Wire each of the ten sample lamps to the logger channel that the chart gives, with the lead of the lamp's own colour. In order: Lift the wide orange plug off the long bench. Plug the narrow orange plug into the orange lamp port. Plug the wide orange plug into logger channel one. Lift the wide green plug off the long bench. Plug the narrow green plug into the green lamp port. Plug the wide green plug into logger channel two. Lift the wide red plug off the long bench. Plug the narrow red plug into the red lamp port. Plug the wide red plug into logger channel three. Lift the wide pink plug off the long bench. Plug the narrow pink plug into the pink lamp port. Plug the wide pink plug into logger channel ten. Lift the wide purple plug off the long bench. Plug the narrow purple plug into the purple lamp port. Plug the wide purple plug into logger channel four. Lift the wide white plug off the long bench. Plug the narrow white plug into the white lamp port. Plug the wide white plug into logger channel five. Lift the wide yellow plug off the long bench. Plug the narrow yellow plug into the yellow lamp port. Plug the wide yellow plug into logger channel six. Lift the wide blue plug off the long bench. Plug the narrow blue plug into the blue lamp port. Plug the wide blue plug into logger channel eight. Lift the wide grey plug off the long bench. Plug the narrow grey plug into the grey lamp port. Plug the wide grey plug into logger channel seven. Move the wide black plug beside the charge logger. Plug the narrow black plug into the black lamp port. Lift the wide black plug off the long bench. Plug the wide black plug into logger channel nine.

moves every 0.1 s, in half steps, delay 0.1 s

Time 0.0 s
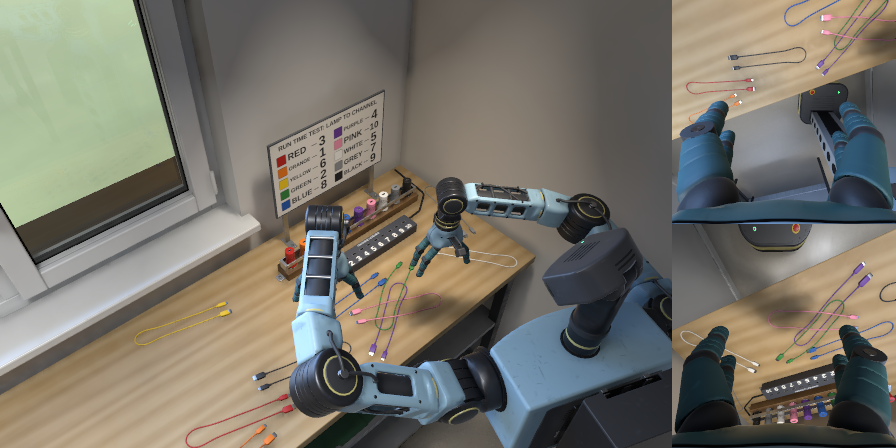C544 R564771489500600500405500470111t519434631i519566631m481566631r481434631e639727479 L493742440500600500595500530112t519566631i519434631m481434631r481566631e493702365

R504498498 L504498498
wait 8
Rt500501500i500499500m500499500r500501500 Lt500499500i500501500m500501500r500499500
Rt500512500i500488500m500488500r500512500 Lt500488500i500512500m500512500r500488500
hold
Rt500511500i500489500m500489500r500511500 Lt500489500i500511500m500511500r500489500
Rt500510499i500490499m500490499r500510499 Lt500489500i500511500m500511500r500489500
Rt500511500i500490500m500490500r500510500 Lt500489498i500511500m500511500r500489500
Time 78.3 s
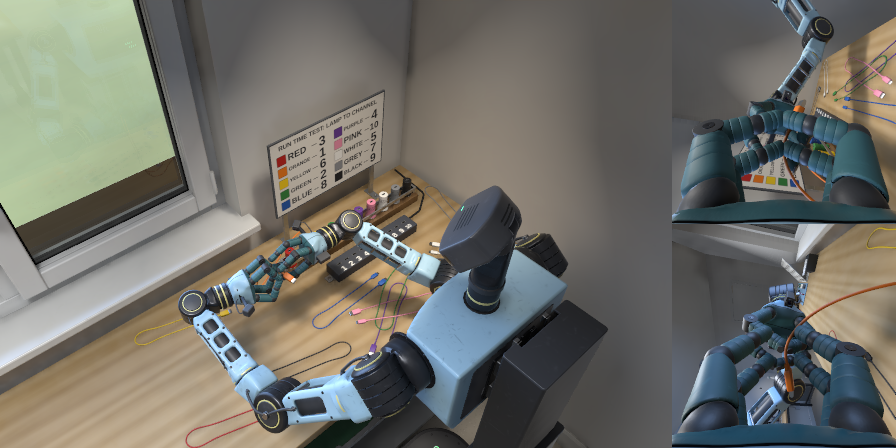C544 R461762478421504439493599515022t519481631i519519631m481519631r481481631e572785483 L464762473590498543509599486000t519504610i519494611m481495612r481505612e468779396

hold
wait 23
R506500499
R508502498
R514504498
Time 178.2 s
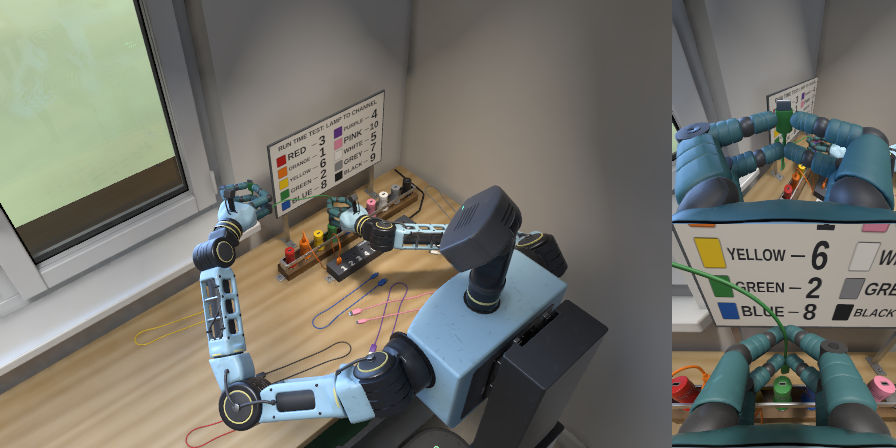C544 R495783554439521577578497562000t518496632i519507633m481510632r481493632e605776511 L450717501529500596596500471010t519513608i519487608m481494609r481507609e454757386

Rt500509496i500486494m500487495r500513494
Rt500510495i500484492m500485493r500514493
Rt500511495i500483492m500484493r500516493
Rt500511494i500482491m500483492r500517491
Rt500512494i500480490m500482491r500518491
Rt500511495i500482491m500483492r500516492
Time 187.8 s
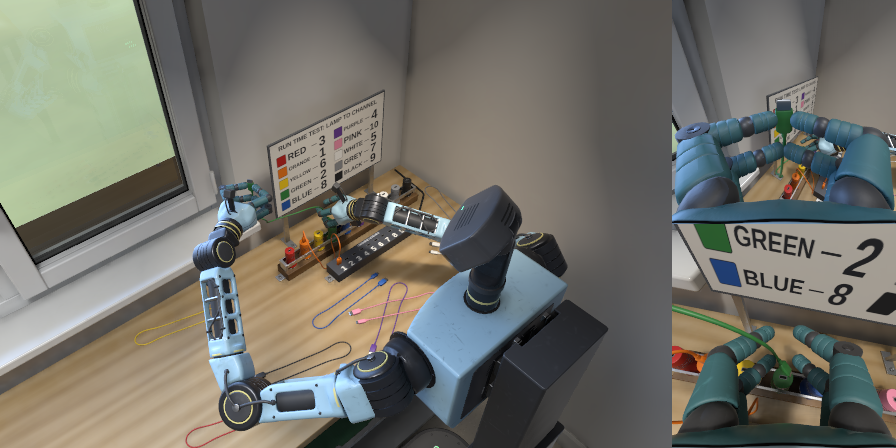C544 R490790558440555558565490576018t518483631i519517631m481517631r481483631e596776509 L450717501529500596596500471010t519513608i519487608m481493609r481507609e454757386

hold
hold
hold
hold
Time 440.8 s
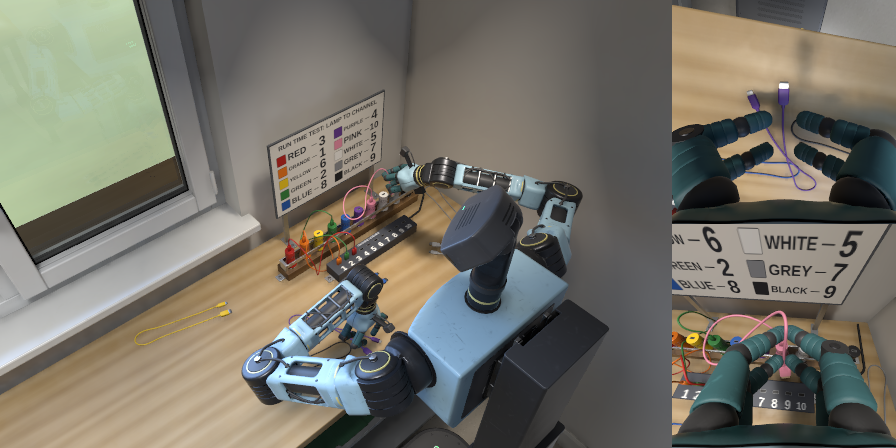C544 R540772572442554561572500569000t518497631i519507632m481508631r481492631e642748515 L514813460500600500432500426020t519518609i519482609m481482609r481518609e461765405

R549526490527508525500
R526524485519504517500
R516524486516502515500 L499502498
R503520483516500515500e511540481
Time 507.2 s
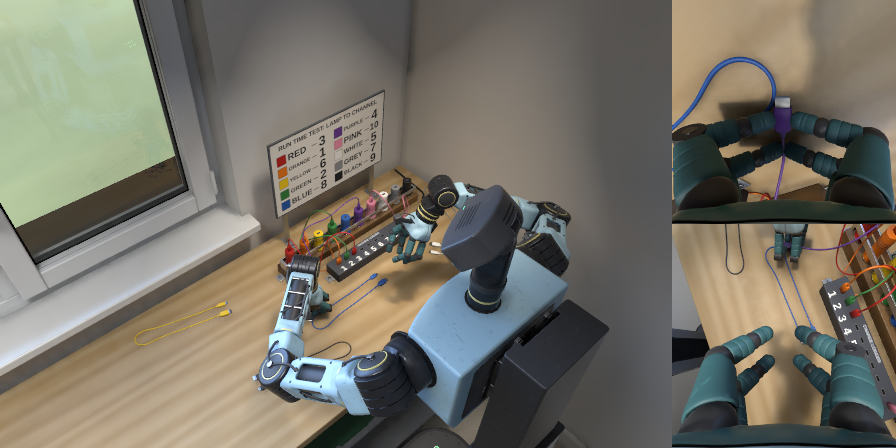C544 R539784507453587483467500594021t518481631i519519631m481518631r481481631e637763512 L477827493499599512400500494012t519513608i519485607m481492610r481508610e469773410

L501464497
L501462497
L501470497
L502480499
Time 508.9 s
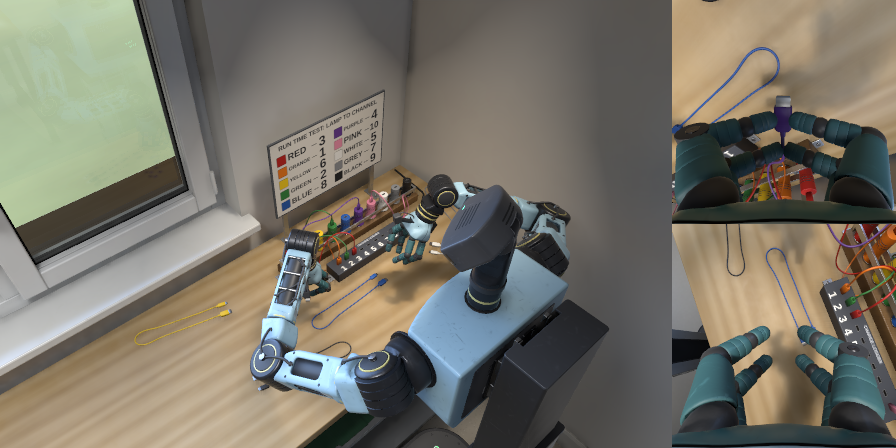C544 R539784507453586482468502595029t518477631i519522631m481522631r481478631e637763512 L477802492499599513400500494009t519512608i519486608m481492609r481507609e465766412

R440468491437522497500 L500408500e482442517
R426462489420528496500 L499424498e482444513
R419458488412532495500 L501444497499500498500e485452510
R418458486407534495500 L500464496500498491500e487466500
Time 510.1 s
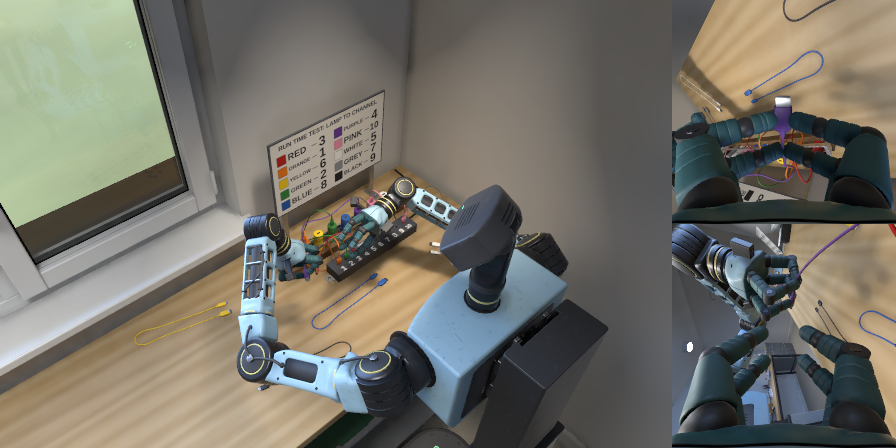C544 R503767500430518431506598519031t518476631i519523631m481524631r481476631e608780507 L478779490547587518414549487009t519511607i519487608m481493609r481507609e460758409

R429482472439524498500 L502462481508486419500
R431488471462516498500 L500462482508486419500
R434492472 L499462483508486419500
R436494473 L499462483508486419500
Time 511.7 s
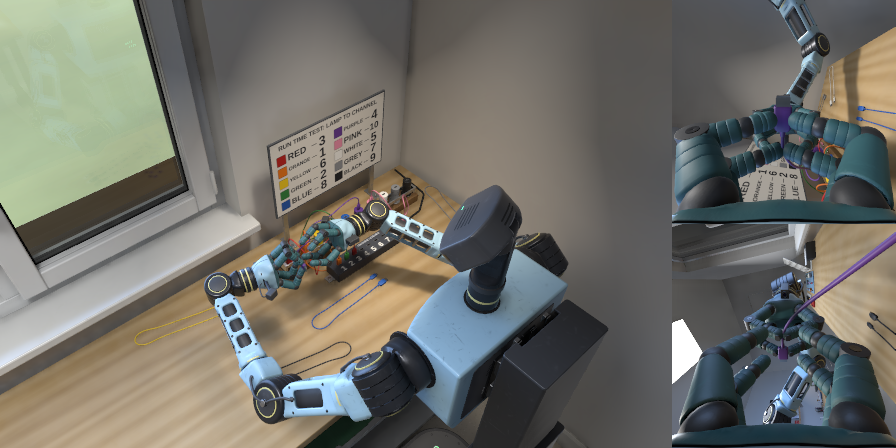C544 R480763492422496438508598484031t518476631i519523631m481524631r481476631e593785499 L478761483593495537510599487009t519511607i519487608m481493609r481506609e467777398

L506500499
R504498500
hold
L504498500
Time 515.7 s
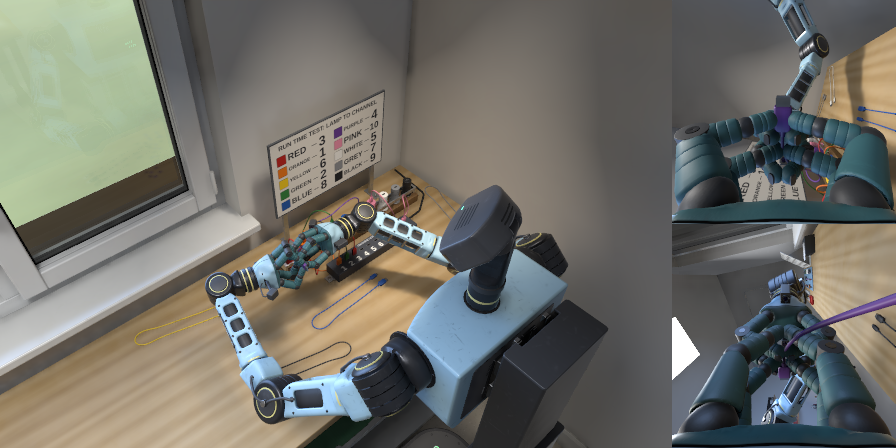C544 R473762487424498435509599486000t518494633i519507633m481510631r481490631e586782498 L479761484593495537510599487009t519511607i519487608m481493609r481506609e467777398

Rt500513492i500477488m500483492r500518492
Rt500513493
hold
Lt500497499i500505497m500508495r500492495
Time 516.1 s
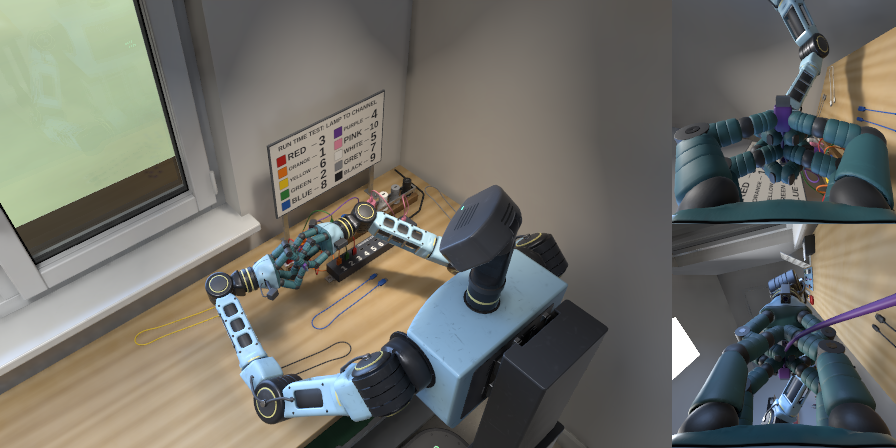C544 R473762487424498435509599486000t518495631i519505633m481509630r481492631e585782498 L479762484593495537510599487009t519511607i519487608m481493609r481506609e467777399

Lt500499500i500502499m500505497r500495497
hold
Lt500498499i500504498m500506496r500494496
Lt500497498m500507495
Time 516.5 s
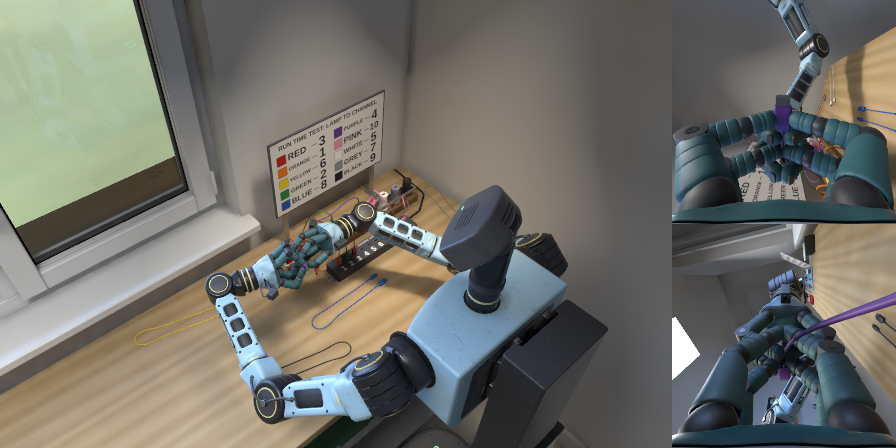C544 R473762487424498435509599486000t518495631i519505633m481509630r481492631e586782498 L479762484593495537510599487010t519512608i519486608m481492610r481507609e467777398

hold
Lt500500499i500501499m500501497r500500498
Lt500504500i500498500m500493499r500507499
Lt500506501i500496501m500490499r500511500
Lt500506501i500496501m500490500r500511500
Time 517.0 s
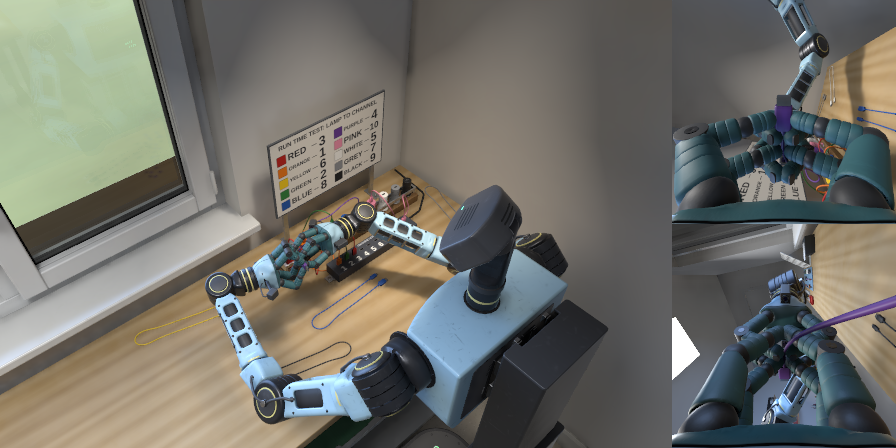C544 R473762487424498435509599486000t518495631i519505633m481509630r481493631e586782498 L479761484593495537510599487013t519514608i519485608m481490609r481510609e467777398

hold
Lt500501500m500497500r500503500
hold
hold
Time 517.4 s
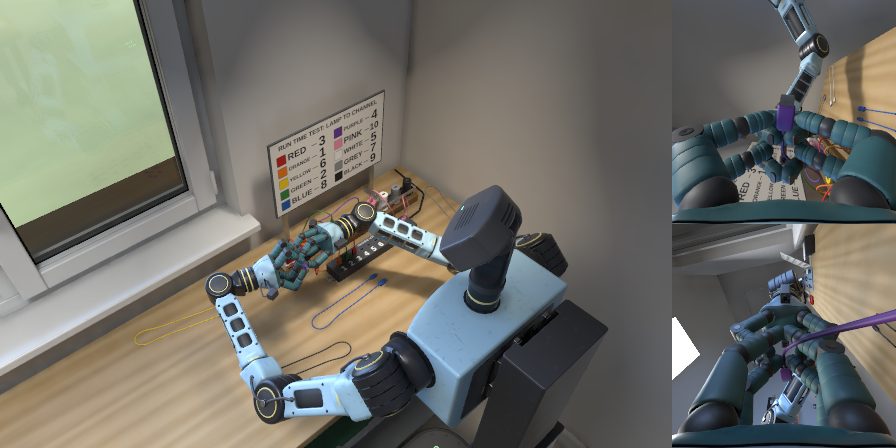C544 R473762487424498435509599486000t518495631i519505633m481509630r481493631e586782498 L479761484593495537510599487020t519518609i519482609m481482609r481518609e467777398

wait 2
L496500495
R503498501503500501500 L484500490
R500500504511500499500 L463500482
R499502512525502497500 L447500476
R495504522546504494500e498458543 L434502472
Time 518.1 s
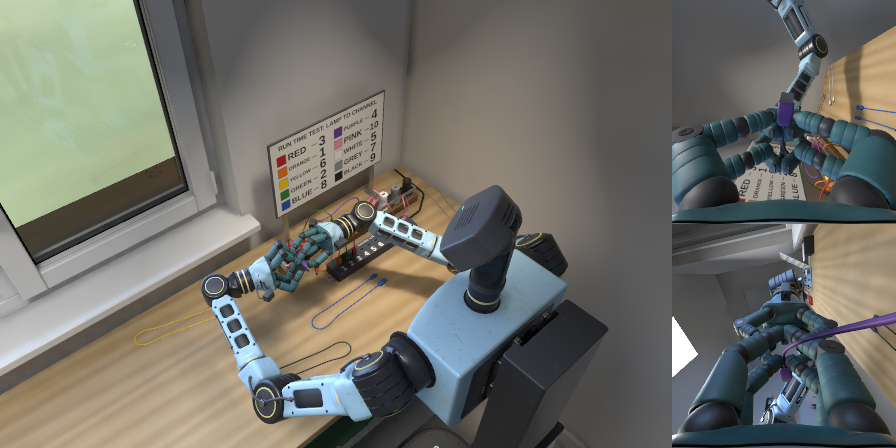C544 R473763487424499435509599489000t518495631i519505633m481509630r481493631e585782499 L475762482593495537511599487020t519518609i519482609m481482609r481518609e467777398

R490508531568508490500 L433502470
R488508539585510488500 L443500474
R485510543593510487500 L460500477
R485510543598510487500 L478498473
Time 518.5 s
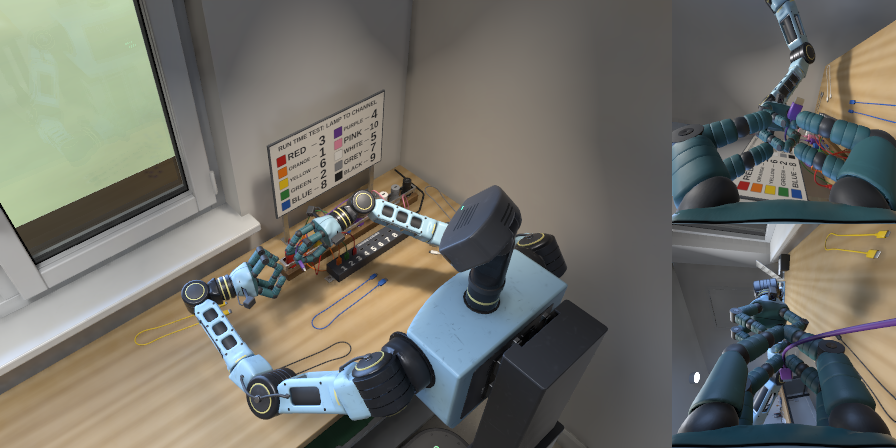C544 R471765492422526443515596523000t518495631i519505633m481509630r481493631e585775506 L465762478593495537511599487020t519518609i519482609m481482609r481518609e464773399

R486512540600510486500 L492498460499500503500
R485514538602512487500 L502498428
R483516535602512487500 L504496396497498504500
R482518533601512485500 L507496370e502518377
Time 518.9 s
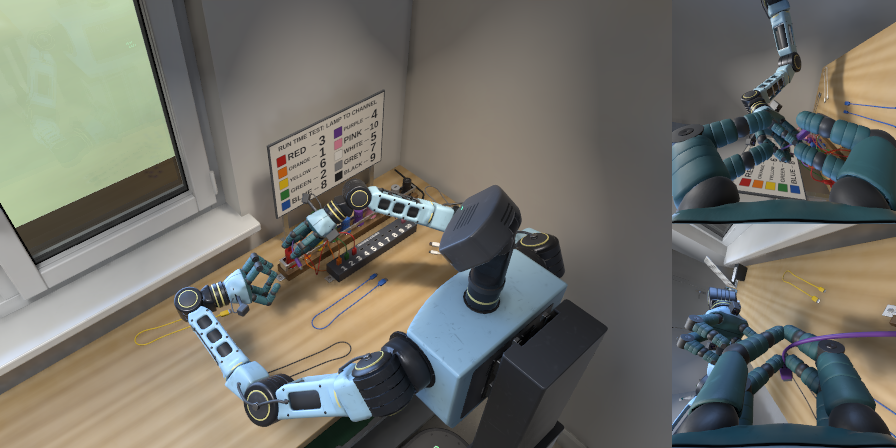C544 R468768499423556469524570568000t518495631i519505633m481509630r481493631e583763512 L463762471593496538510599486020t519518609i519482609m481482609r481518609e463773396

R484518532600512486500 L508496357497498504500
R490518536595514486500 L509496354
R505518544585516488500 L507496361497500504500
R536512563565522492500 L509496387
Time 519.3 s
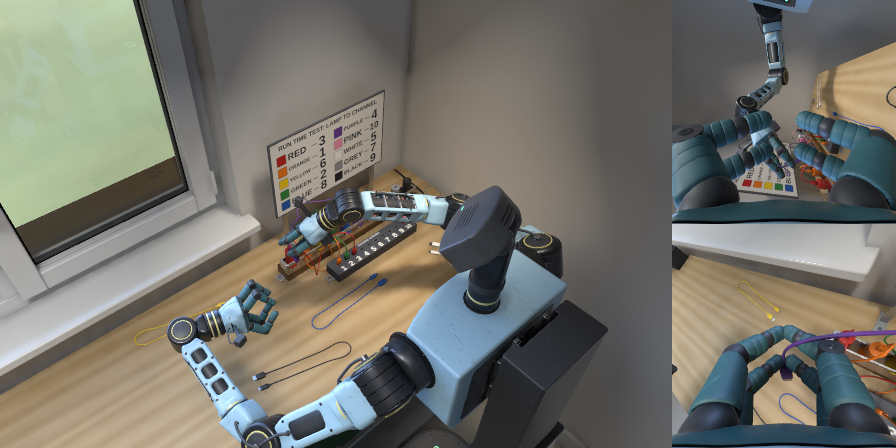C544 R465772505428569508533524591000t518495631i519505633m481509630r481493631e579754514 L463762449592498540508599485020t519518609i519482609m481482609r481518609e464776375

R571506584542528496500e545492525 L507496417
R599500601524534500500e574496536 L508496452
R617496613512538503500e593498538
R624494618506540504500e602500534 L505498491
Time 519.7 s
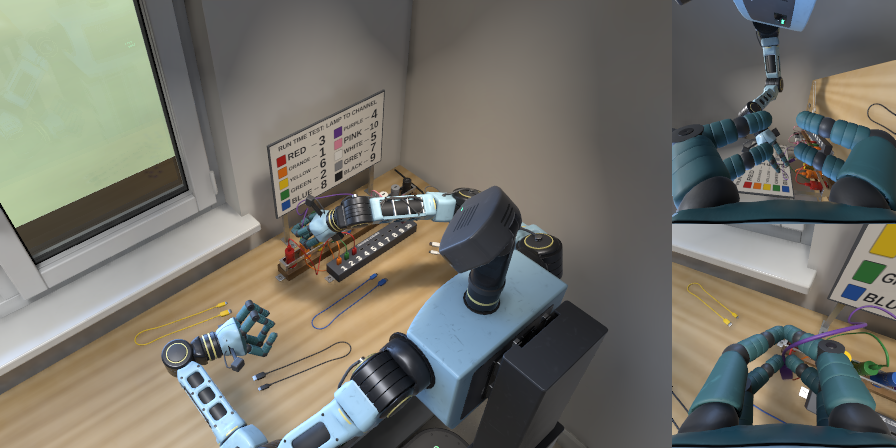C544 R476772519433565535546500589000t518495631i519505633m481509630r481493631e584752517 L463762437592500540507599484020t519518609i519482609m481482609r481518609e466774361

R628494616504540505500e606500527
R626496608506540508500e604500519
R623502597510538513500
R616516567523532525500
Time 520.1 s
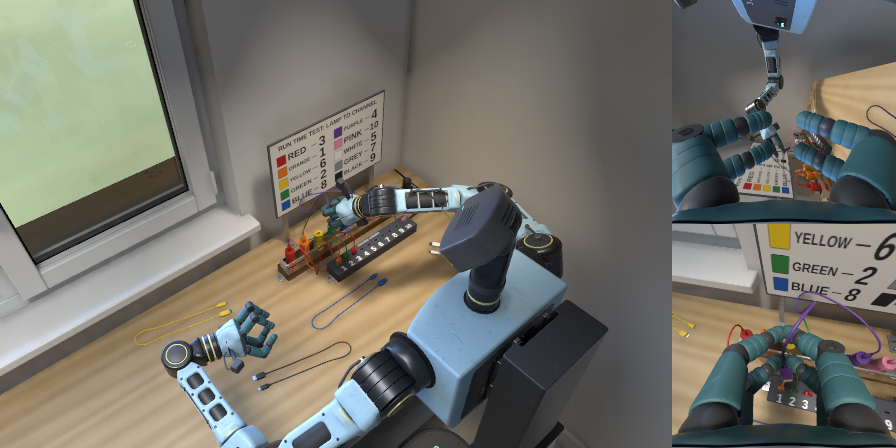C544 R495771537439561551564499577000t518495631i519505633m481509630r481493631e601752522 L463762436592500540507598484020t519518609i519482609m481482609r481518609e466774360

R606530536535526537500e611558478
R592546507544520541500e603584460
R575560491544514541500e586600444
R553576486534510530500e564598439
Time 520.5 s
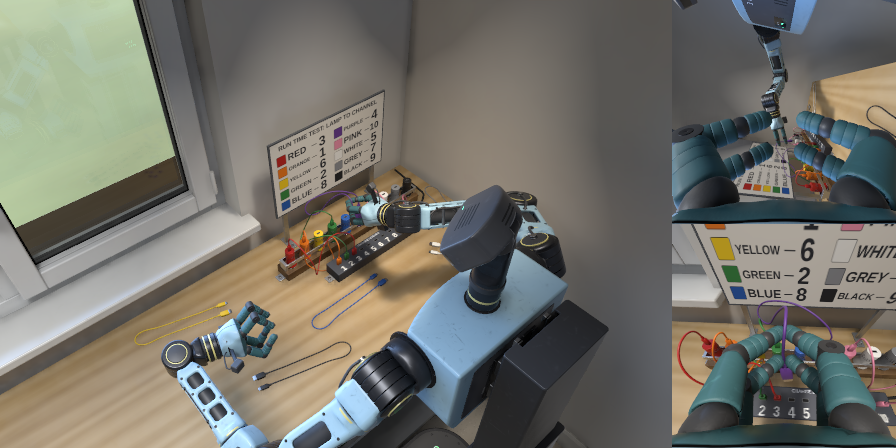C544 R511775544439539569574499567000t518495631i519505633m481509630r481493631e618759520 L463762436592500539507599484020t519518609i519482609m481482609r481518609e466774361

R533590486523506520500e541594436
R518594491e522584439
R509592496e512576441
R505570497e506558451
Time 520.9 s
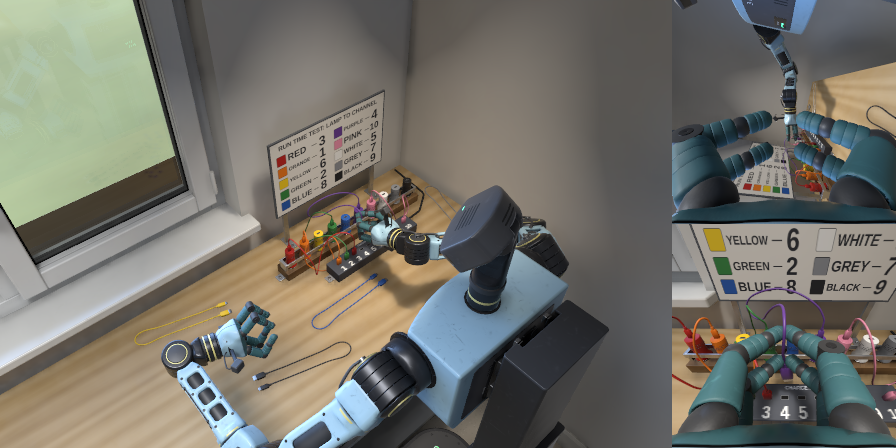C544 R516788542437523575577499564000t518495631i519505633m481509630r481493631e626773510 L463762436592500539507598484020t519518609i519482609m481482609r481518609e466774361

R504550498e503540463
R504526498e500522478
hold
hold
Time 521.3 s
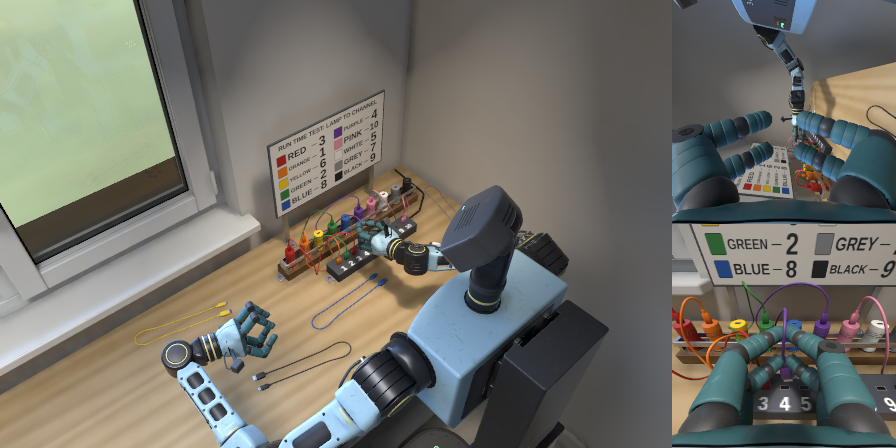C544 R516796542438523575577499564000t518495631i519505633m481509630r481493631e627781504 L463762436592500539507599484020t519518609i519482609m481482609r481518609e466774361

hold
hold
R504502500493500514500e508516483
R505504502489500527500e513540452
R508504503489500527500
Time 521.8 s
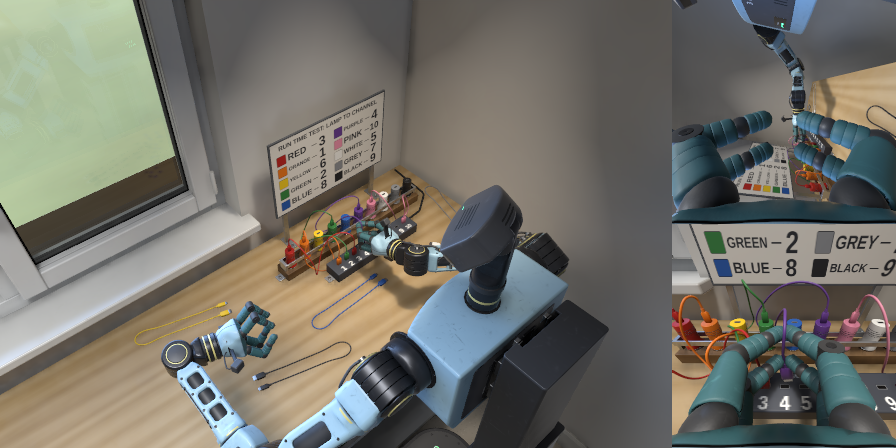C544 R516796542437522575577500564000t518495631i519505633m481509630r481493631e627781503 L463762436592500539507598484020t519518609i519482609m481482609r481518609e466774361

Re508532461
hold
hold
hold
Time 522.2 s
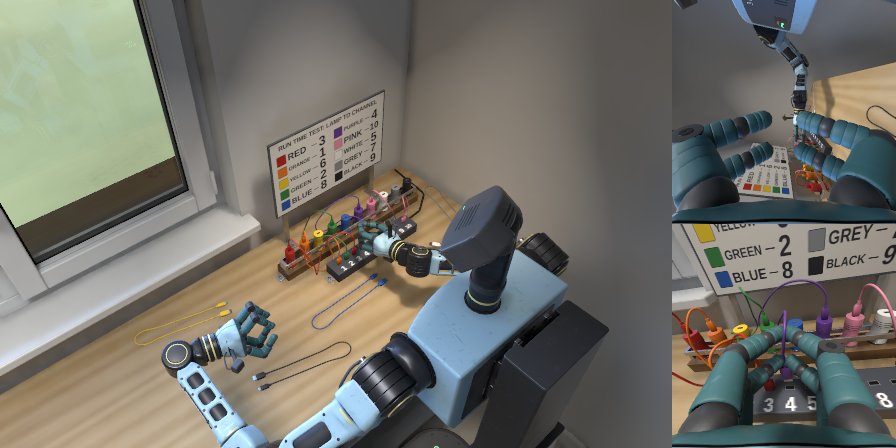C544 R517797542435519574576512564000t518495631i519505633m481509630r481493631e629787497 L463762436592500539507599484020t519518609i519482609m481482609r481518609e466774361

hold
R505504497
R507508497
R507516497e502510481
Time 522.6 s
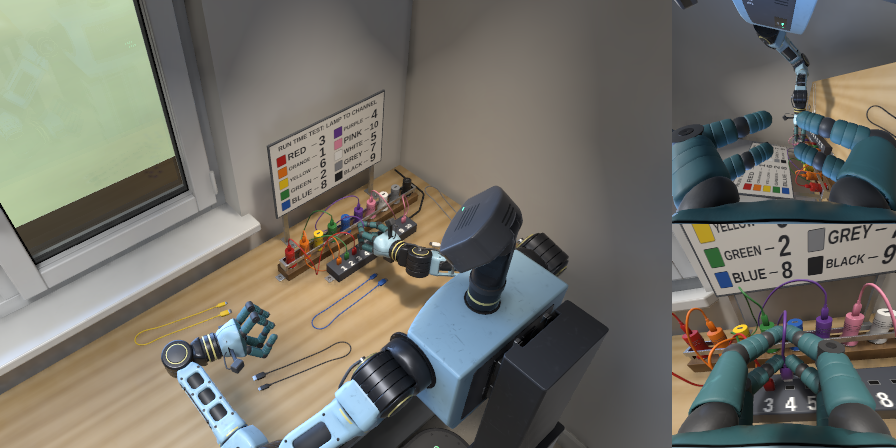C544 R517797542435518574576513564000t518495631i519505633m481509630r481493631e629787496 L463762436592500539507599484020t519518609i519482609m481482609r481518609e466774361

R507520497e501516475
R505518497e498518472
R502514499e497518475
R500510500e494516478
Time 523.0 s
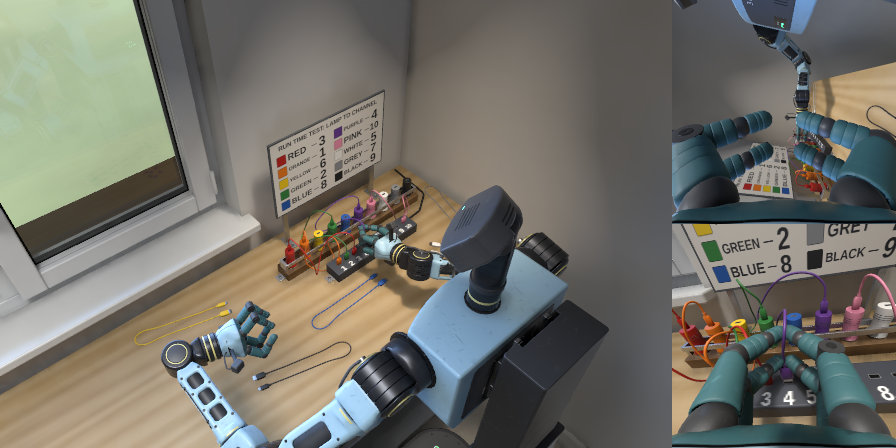C544 R518800542435518574576513564000t518495631i519505633m481509630r481493631e630789493 L463762436592500539507599484020t519518609i519482609m481482609r481518609e466774361

R498508501e493516481
R499506503e493514481
R499506503e493514481
R499508503e492514479
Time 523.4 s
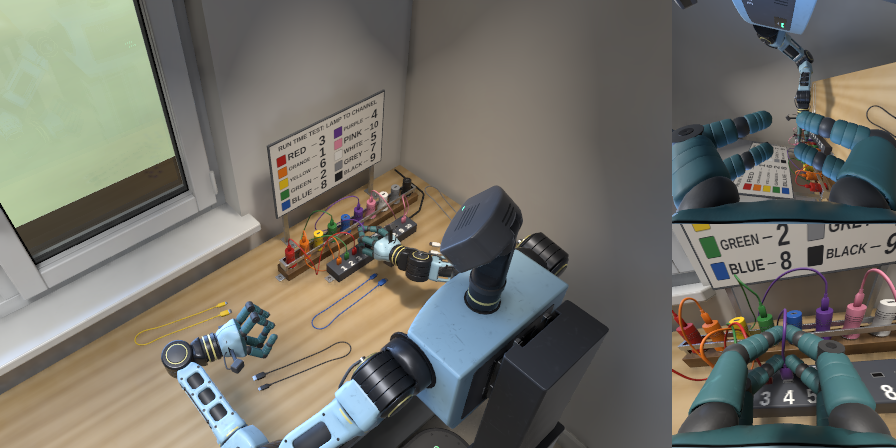C544 R517801542435518574576513564000t518495631i519505633m481509630r481493631e629791490 L463762436592500539507598484020t519518609i519482609m481482609r481518609e466774361

R501508502e492514479
R501508502e492514479
R500510500e492514479
R503512501e492514477
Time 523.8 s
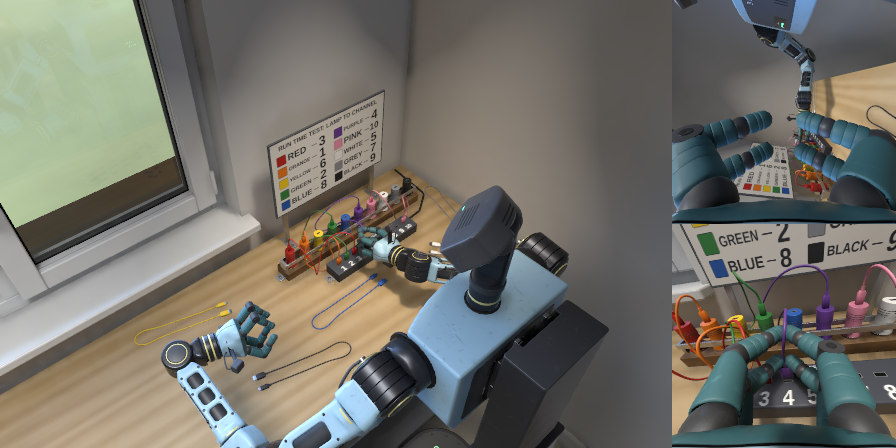C544 R517802543435518574576512564000t518495631i519505633m481509630r481493631e628793487 L463762436592500539507599484020t519518609i519482609m481482609r481518609e466774361

R502514499e493514477
R503516501e492512475
R501520502e492514473
R501522502e492514473
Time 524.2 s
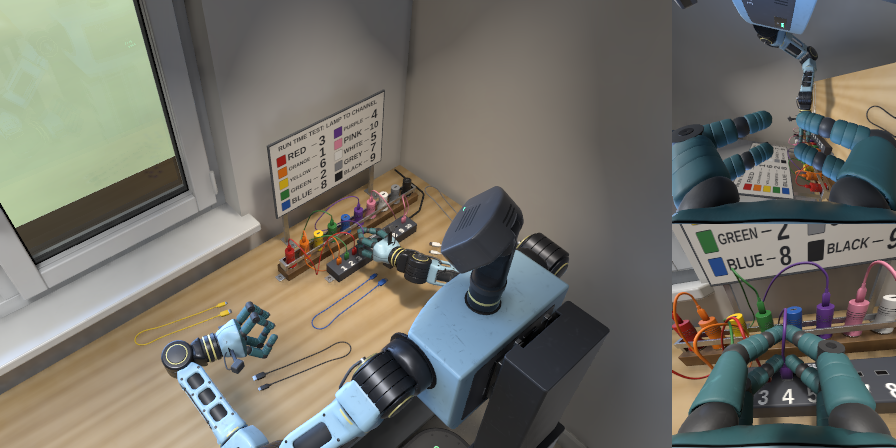C544 R517803543435518574576512564000t518495631i519505633m481509630r481493631e627795483 L463762436592500539507599484020t519518609i519482609m481482609r481518609e466774361

R500526500e492514473
R502524499
hold
R504510498
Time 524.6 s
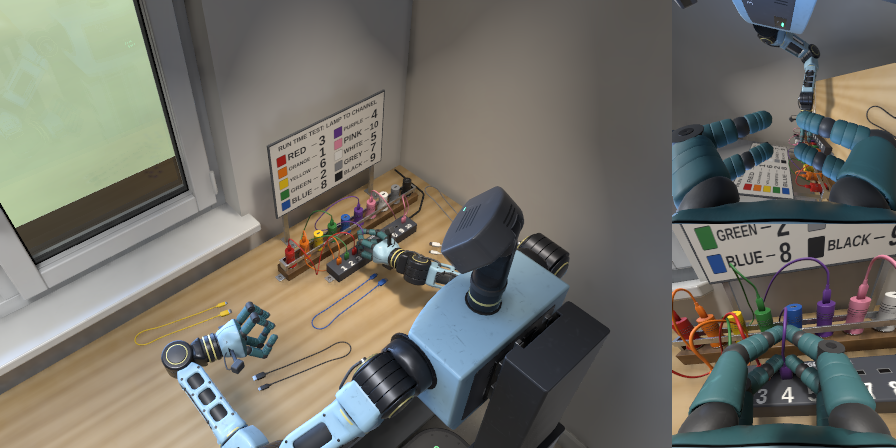C544 R517805543435517574576512564000t518495631i519505633m481509630r481493631e626797480 L463762436592500539507599485020t519518609i519482609m481482609r481518609e466774361

R504504498e498506487
R504500498e497506484
R504498498e495508480
Re496504486
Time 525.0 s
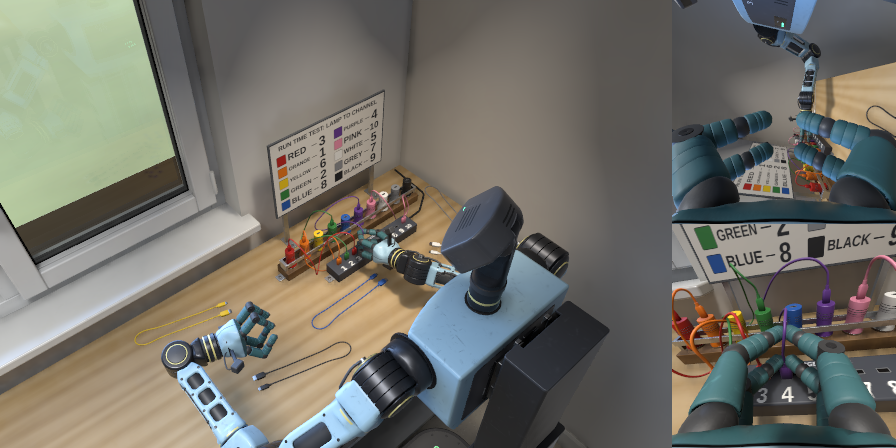C544 R517805543435518574576512564000t518495631i519505633m481509630r481493631e625798479 L463762436592499539507598484020t519518609i519482609m481482609r481518609e466774361

hold
hold
hold
Rt500511495i500481490m500486494r500514493
Rt500503497i500492494m500494497r500506496
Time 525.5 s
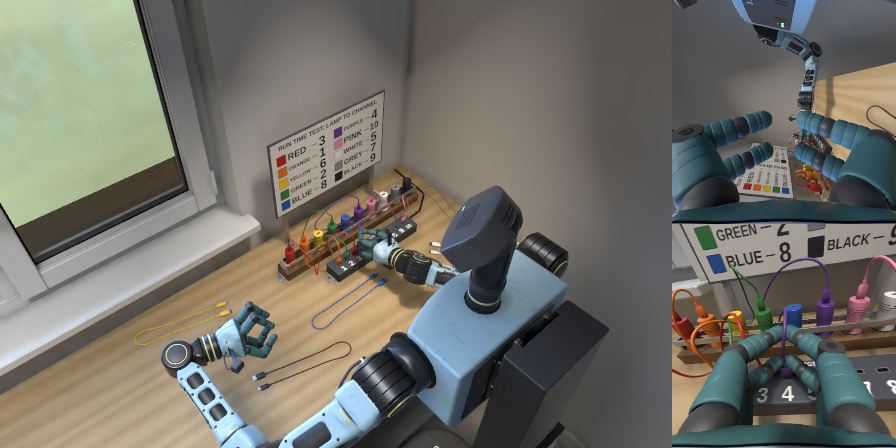C544 R517805543435518574576512564000t518495631i519505633m481509630r481493631e625798477 L463762436592500539507599484020t519518609i519482609m481482609r481518609e466774361

Rt500493499i500505498m500503500r500496500
Rt500491500i500510499m500506501r500493501
Rm500507501r500492501
Ri500507500m500507500
Rt500498500m500503500r500497500
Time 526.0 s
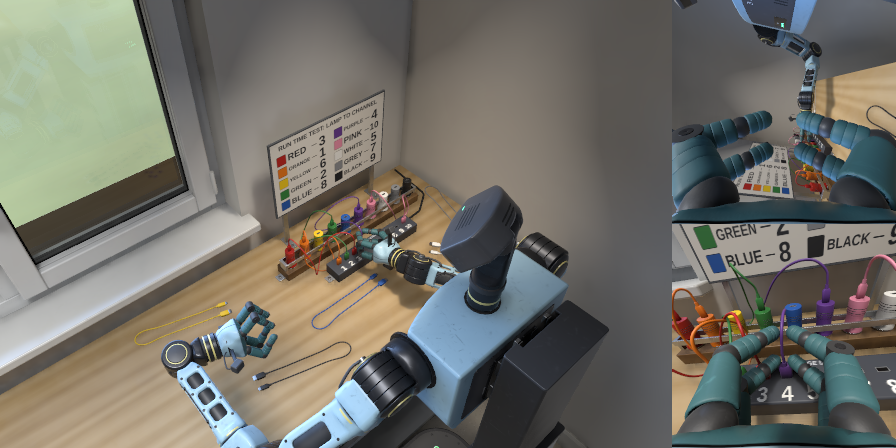C544 R517805543435518574576512564009t518487631i519512631m481513631r481487631e625798477 L463762436592500539507599484020t519518609i519482609m481482609r481518609e466774361

hold
Rm500499500r500501500
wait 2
R505496496
R511494490e503506483
R521488479e512508465
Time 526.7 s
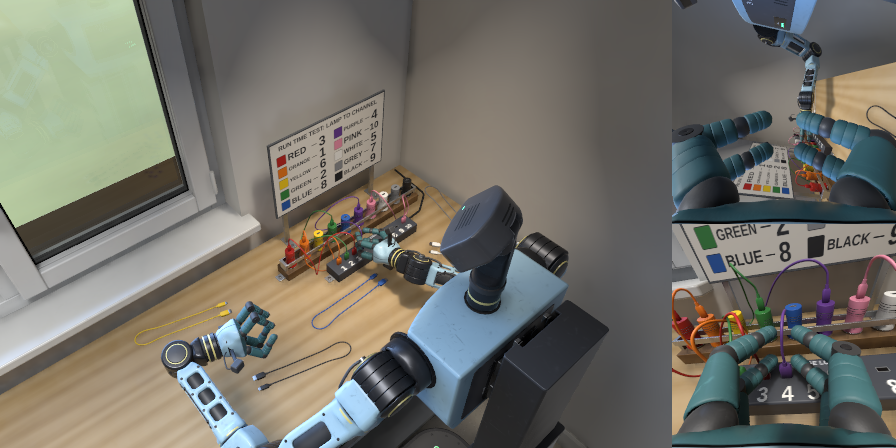C544 R517805542435518574576512564014t518485631i519515631m481515631r481485631e625798477 L463762436592500539507598484020t519518609i519482609m481482609r481518609e466774361

R535482466e522510448
R548474451e535504439
R558466444496502497500t500496500i500504500m500503500r500496500
R558458455488506488500
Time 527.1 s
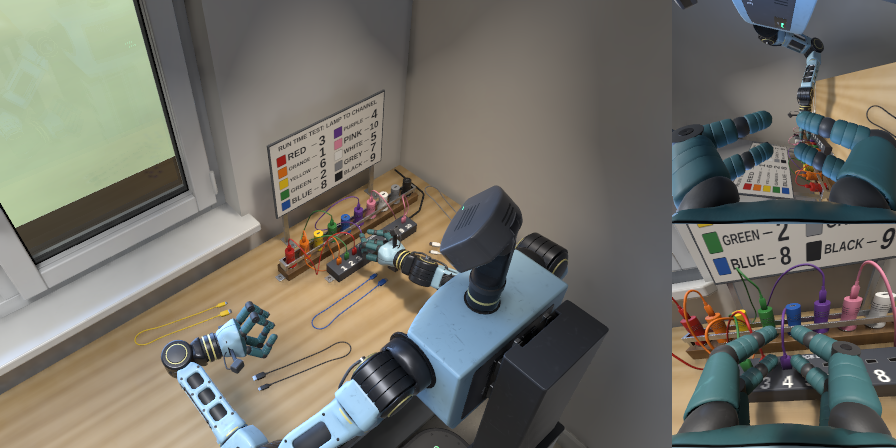C544 R521802538435519574576513564014t518485631i519515631m481515631r481485631e628799470 L463762436592499539507598484020t519518609i519482609m481482609r481518609e466774361

R554448474477508475500i500503500
R545444501463512460500
R536440520455510446500e441486605
R531442528452506436500e411480620
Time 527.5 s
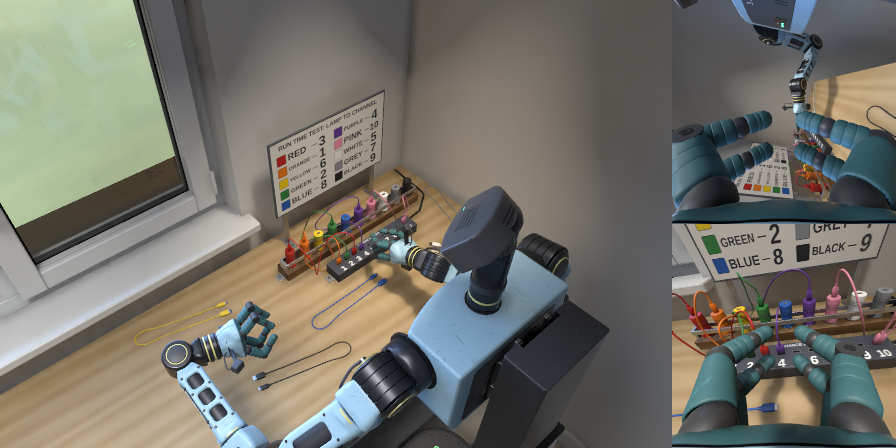C544 R530795533440532574580511560021t518481631i519518631m481518631r481481632e633797471 L463762436592499539507599484020t519518609i519482609m481482609r481518609e466774361

R529446528460494430500e403468623
R529460519478470422500
R529474515500444416500
R531490510516420413500
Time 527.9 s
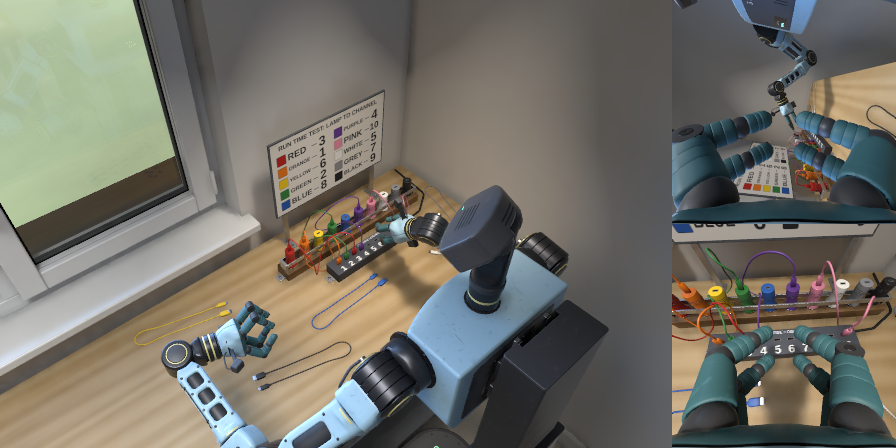C544 R534788537457565563580495559021t518481631i519518631m481518631r481481632e621794489 L463762436592499539507598484020t519518609i519482609m481482609r481518609e466774361

R532502507527404412500
R536512505530394413500
R539516504530390413500
R544516504526388415500
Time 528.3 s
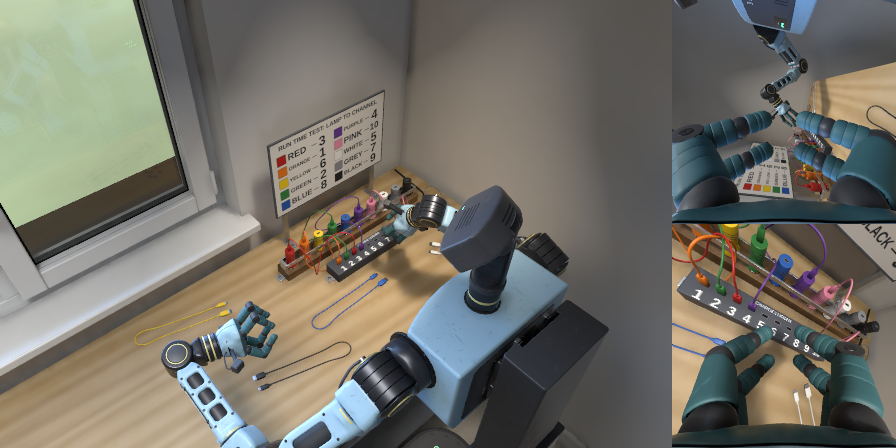C544 R539788538465577553534458584021t518481631i519518631m481518631r481481632e624784502 L463762436592500539507598484020t519518609i519482609m481482609r481518609e466774361

R546516505524386416500
R552516506519386418500
R556516507517384419500
R560514509512384422500
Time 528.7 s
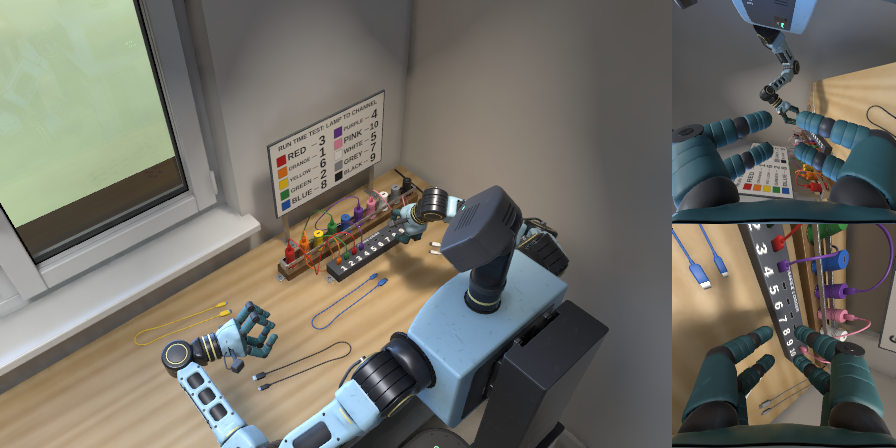C544 R545791538473585545460448575021t518481631i519518631m481518631r481481632e631773509 L463762436592499539507598484020t519518609i519482609m481482609r481518609e466774361

R562512510508382423500
R567510515501382427500
R568508518495380429500
R570506522488378433500
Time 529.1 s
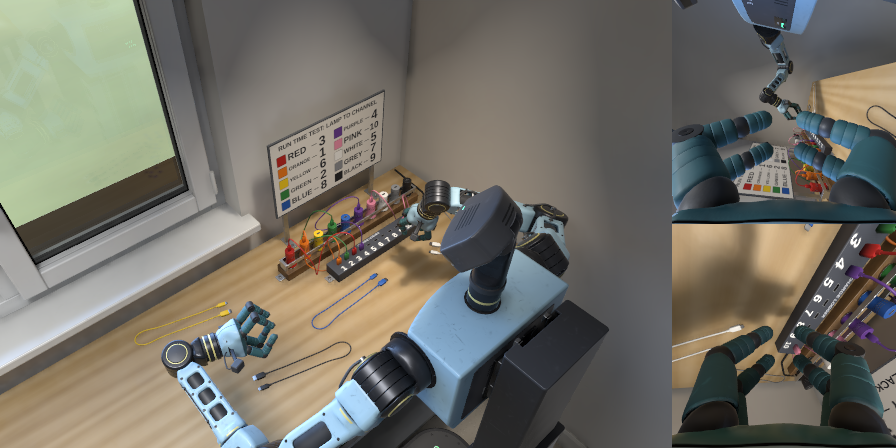C544 R555794540485592536408474529021t518481631i519518631m481518631r481481632e637763512 L463762436592500539507598484020t519518609i519482609m481482609r481518609e466774361

R572502526483378437500
R572500530478376444500
R572498535473374453500
R572498539467372463500
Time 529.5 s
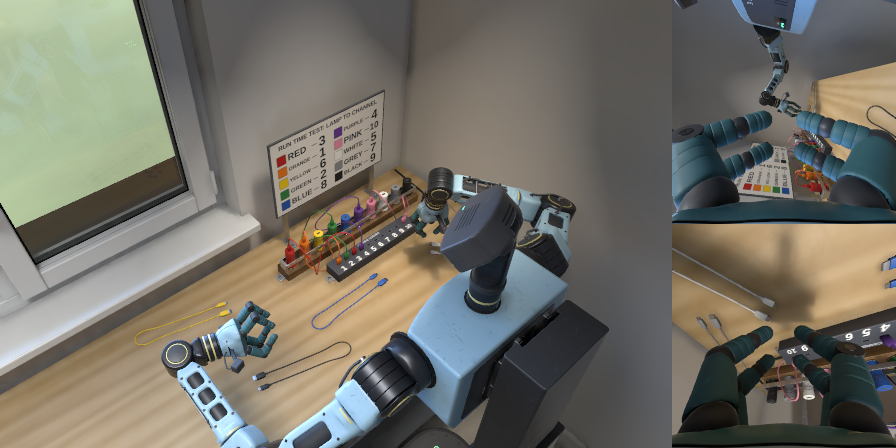C544 R566795543499597523407508465021t518481631i519518631m481518631r481481632e640756514 L463762436592500539507598484020t519518609i519482609m481482609r481518609e466774361

R571502542462374471500
R563518539463388482500
R551534533469408490500
R533560522479440497500
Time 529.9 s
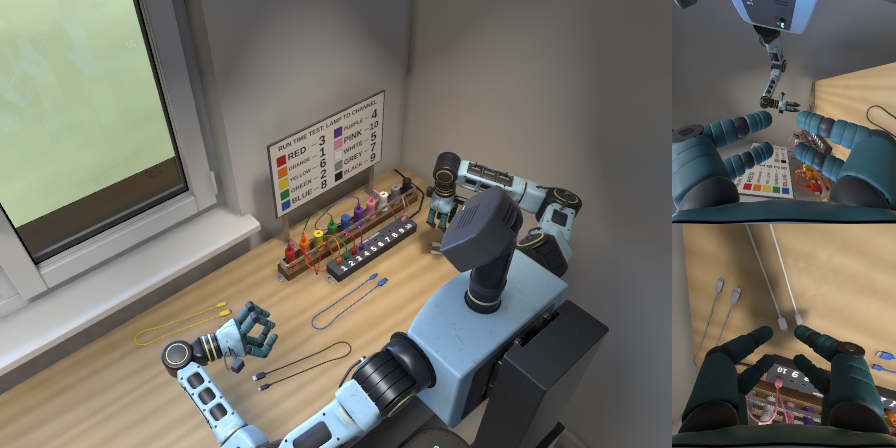C544 R577795549507600506451508413021t518481631i519518631m481518631r481481632e642752514 L463762436592500539507599484020t519518609i519482609m481482609r481518609e466774361

R519576511488466499500
R508574503
R504558498
R504534498
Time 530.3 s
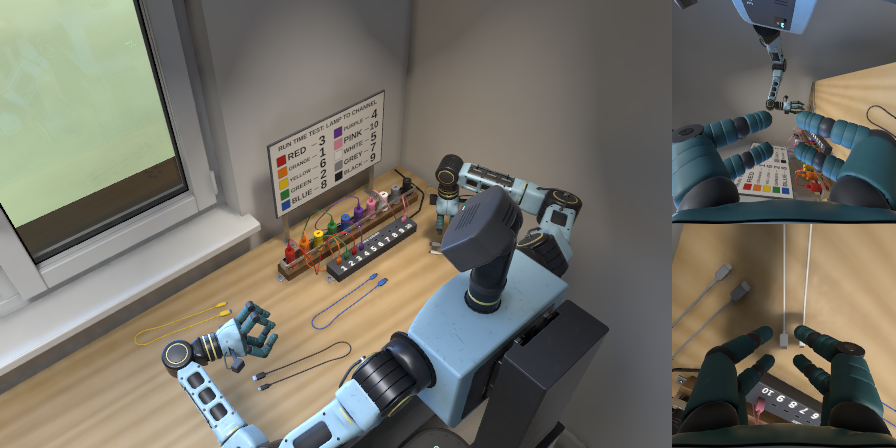C544 R581806552508600497476499403021t518481631i519518631m481518631r481481632e643754513 L463762436592500539507598484020t519518609i519482609m481482609r481518609e466774361

hold
hold
hold
hold
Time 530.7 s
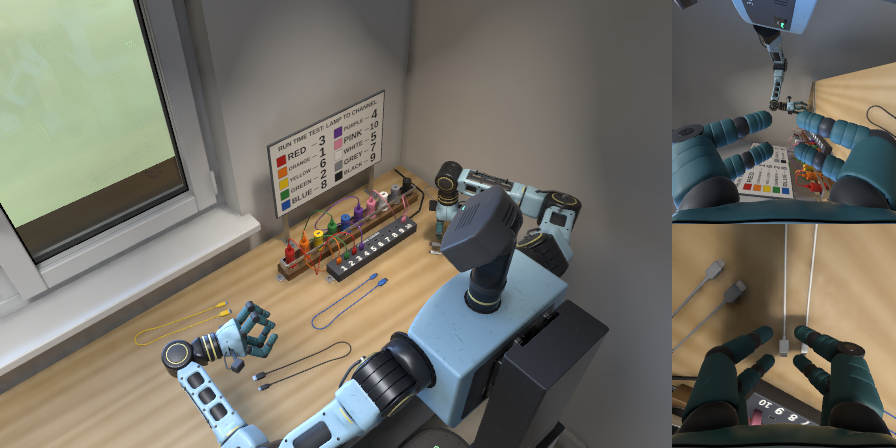C544 R582810552508600498477500403021t518481631i519518631m481518631r481481632e643755513 L463762436592500539507598484020t519518609i519482609m481482609r481518609e466774361

hold
hold
R499498498
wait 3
R499510498
R501520497500502500500
R501538497500504500500
R502550499
